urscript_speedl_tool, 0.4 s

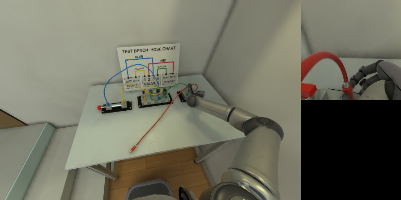R 324 530 553, -6 55 83, 100 -2 8, 3, tips 16 27 90, 17 48 92, 6 38 53, -8 37 47. Base. Camera 582, 0 74 67, 100 0 0

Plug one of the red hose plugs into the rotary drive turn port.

speedl(in_tool([-0.001, 0.000, 0.001, 0.01, -0.01, 0.01]), a=5)
rq_move(255)
set_thumb([0.004, 0.019, -0.016])
set_index([0.006, -0.017, -0.020])
set_middle([0.000, 0.000, 0.000])
set_ring([0.000, 0.000, 0.000])
set_base([0.000, 0.000, 0.000])
